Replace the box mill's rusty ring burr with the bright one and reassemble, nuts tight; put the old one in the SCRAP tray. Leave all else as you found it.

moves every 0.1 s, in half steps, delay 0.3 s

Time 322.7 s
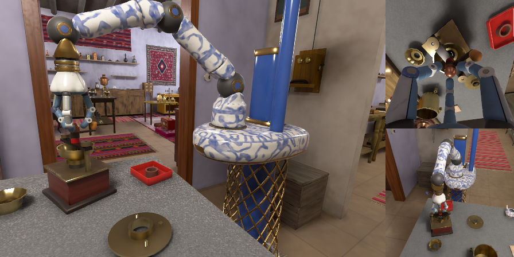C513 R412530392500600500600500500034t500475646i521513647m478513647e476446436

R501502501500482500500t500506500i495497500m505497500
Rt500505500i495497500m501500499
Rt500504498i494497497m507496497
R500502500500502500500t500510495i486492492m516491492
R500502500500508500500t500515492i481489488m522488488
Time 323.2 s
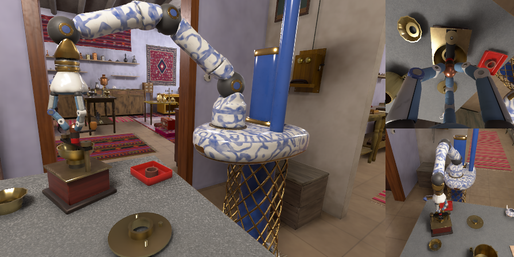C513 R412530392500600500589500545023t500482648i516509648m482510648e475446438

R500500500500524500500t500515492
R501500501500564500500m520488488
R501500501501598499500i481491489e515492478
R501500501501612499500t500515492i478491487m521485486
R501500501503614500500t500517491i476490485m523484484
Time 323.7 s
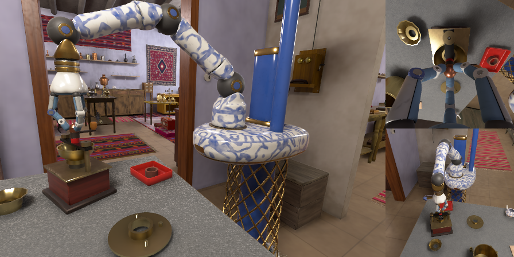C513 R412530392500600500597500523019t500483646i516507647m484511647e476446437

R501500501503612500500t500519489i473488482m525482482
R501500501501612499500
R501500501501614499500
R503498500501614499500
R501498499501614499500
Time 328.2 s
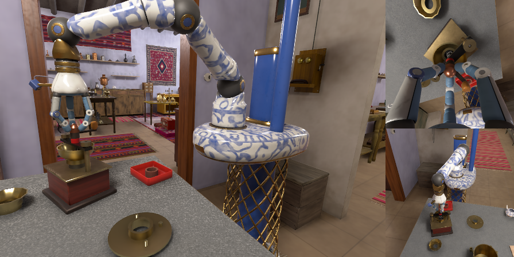C513 R412530392500600500541500591023t500481647i517510647m483510648e490452408

R500502500500532500500t500517492i482489489m521488487
R500500503501568499500m520488488
R500500503501594499500t500515493m518487489
R499500501503602500500t500516492i480493489m518485488
R499498501501580501500t500508497i489497496m509492495
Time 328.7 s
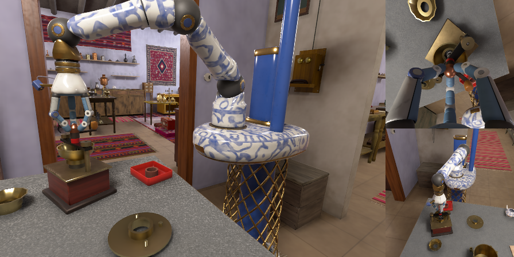C513 R412530392500600500564500577019t500483646i516506646m486511646e490453406

R499498501500542500500t500499500i500501500m500499500
Ri501501500m499500500
R500500500500502500500t500498500i501501500m499499500
Rt500498500i502501500m499499499
Rt500497500i502501500m498500499
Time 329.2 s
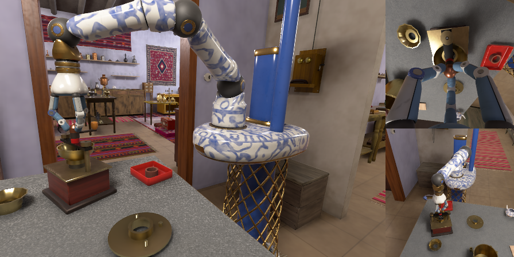C513 R412530392500600500595500531023t500482647i518507646m485513647e491455404

Rt500494500i505504500m494501499
Ri503505500m493501499
Rm496500500
R501500501
R501484501
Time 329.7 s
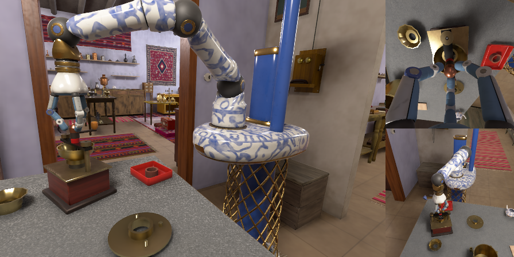C513 R412530392500600500595500530033t500476647i522510646m479514646e491455404

R500464500m500499500
R503442503i500501500
R509428505
R526430513e529466510
R545442522
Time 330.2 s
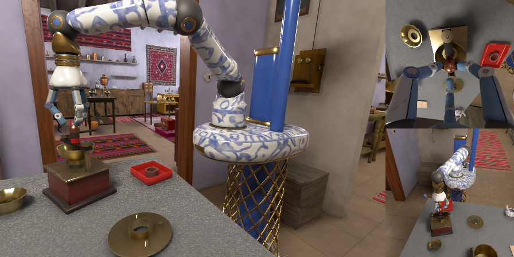C513 R412522393500600500595500530035t500475647i522512646m477513646e492452405

R548460525
R539474522
R523490513
hold
R501502501
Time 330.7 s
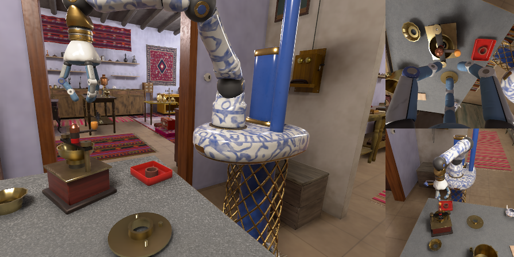C513 R422508398499600499595501530036t500475647i522513646m477513646e503441408

hold
R500502500
hold
hold
hold
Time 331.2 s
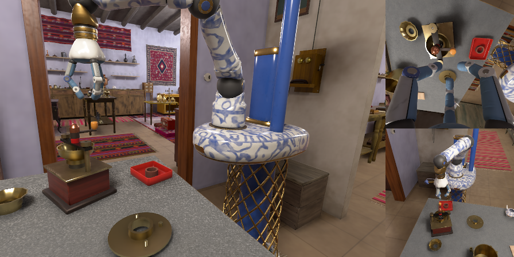C513 R423508398500600500595500530036t500475647i522513646m477513646e503440409

hold
hold
hold
hold
hold
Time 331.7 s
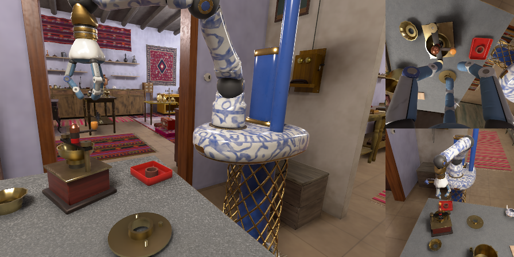C513 R423508398500600500595500530036t500475647i522513646m477513646e503440409

done
